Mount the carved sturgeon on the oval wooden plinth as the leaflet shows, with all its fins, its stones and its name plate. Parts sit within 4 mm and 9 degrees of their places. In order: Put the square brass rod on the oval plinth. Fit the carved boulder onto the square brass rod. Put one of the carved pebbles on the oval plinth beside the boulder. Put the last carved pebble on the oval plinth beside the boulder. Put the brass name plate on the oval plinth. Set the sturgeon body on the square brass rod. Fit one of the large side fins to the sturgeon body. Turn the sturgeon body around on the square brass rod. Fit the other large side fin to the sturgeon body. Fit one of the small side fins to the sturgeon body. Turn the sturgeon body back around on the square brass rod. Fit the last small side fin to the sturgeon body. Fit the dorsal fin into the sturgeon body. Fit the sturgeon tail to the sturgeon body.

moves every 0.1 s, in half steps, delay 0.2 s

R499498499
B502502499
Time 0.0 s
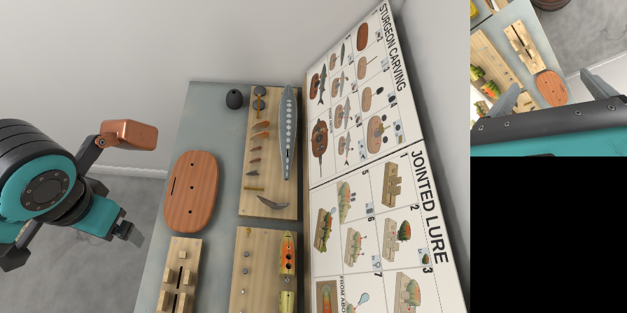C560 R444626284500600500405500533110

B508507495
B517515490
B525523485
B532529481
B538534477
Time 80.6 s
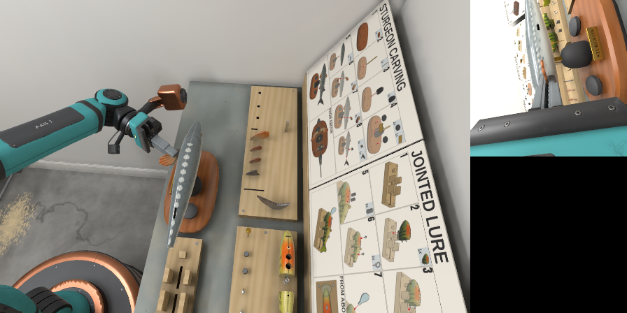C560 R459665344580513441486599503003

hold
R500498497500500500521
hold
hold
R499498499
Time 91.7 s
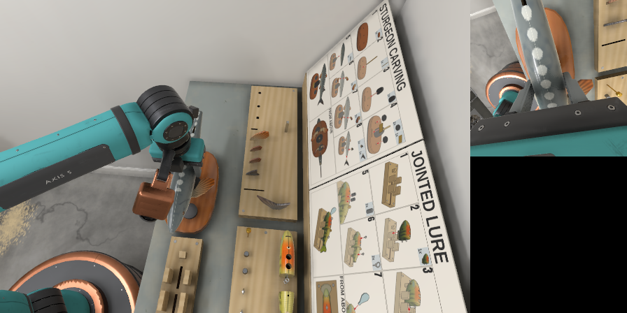C560 R467666332500600500599500487052

hold
hold
hold
R497498497
hold
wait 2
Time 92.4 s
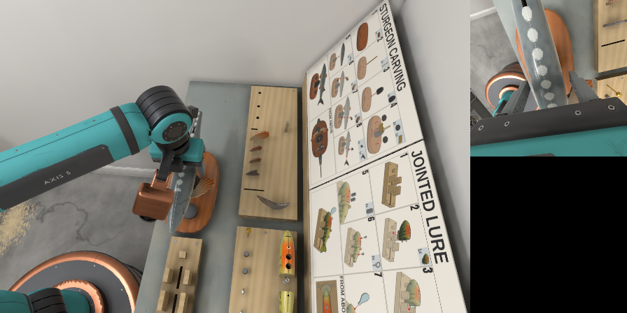C560 R467666332501600501599499487072

R497484500
R497470500
R497456500
R500448500500500500496
R504442504499496501500
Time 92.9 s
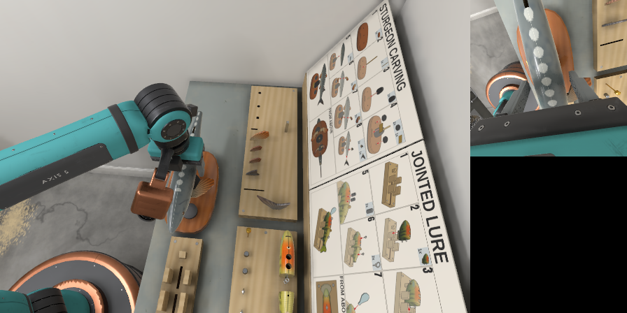C560 R467663332501600501599499487072

R515440513499486501481
R545454537499460504500
R576476562499432507489
R602506584497408506500
R614530594499394504493
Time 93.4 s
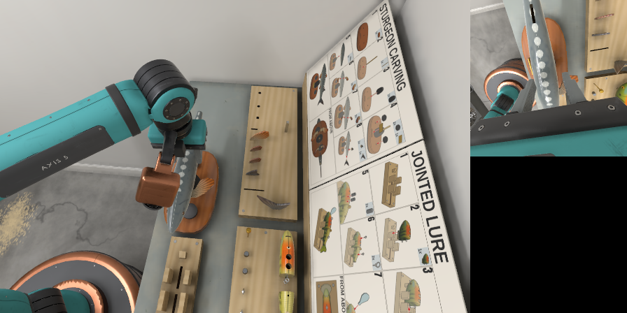C560 R473652337499600500600501505038

R616544598500384500500
R616554598501380499496
R613560599504378496500
R610566596505382494500
R595568585505396494500
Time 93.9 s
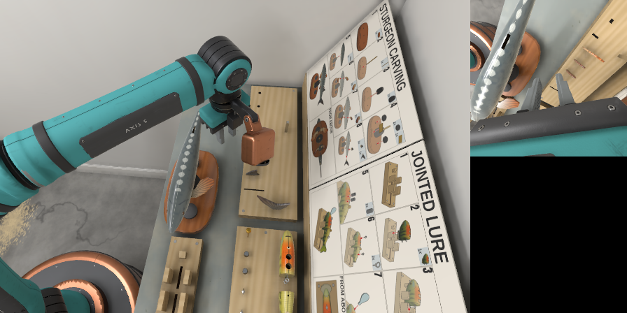C560 R494659356498600497571504570027

R577568569504414496500
R552560547504440496500
R530550527503464497497
R511530512
hold
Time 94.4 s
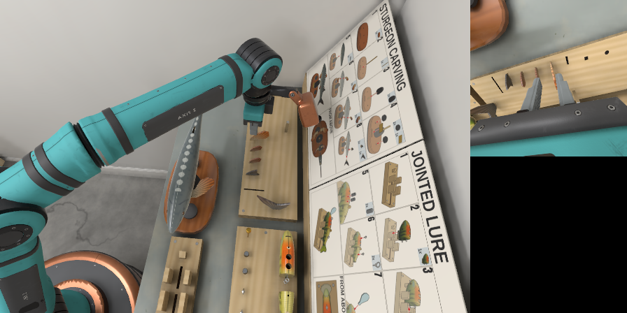C560 R512674371501600499512500599024

hold
hold
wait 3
R499510499500500500497
R499524499500500500494
R500542500
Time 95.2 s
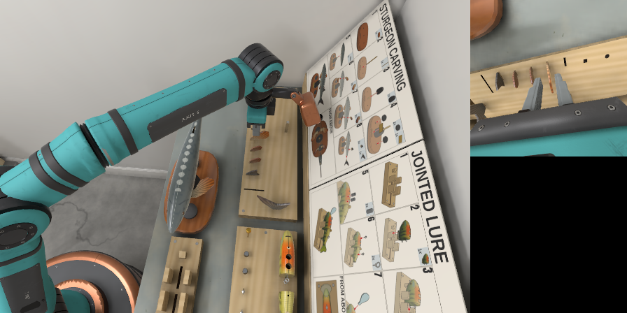C560 R513676372501600500510500599024

R497550500
R497548500500500497500
R497540500
R497524500
R499510499500500500497
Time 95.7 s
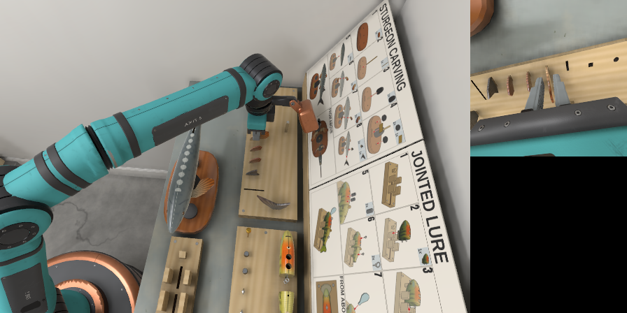C560 R513686372502600500510500599018

R499502499500500500497
R499498499500500500485
hold
R497496500
hold
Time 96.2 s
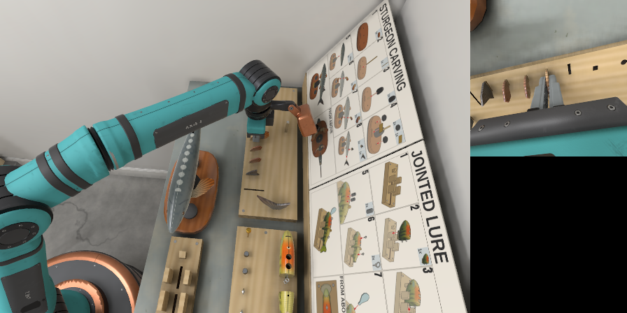C560 R513688372502600500510500599004

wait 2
R497484500
R496470499
R491450495497496497500
R479436487493490493500
R459418474482476487500
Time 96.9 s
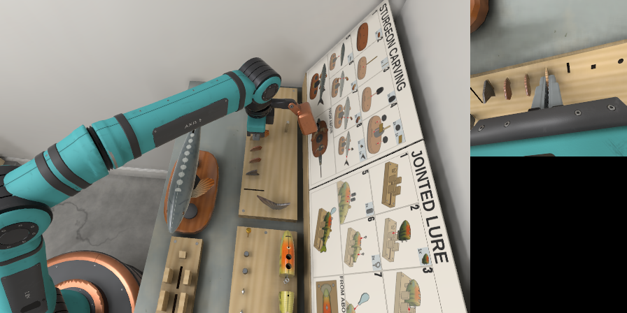C560 R513685372502600499510500600003

R437406460473464479500
R418396448465454474500
R408390441460448470500
R402390439456446468500
R399392439454444467500
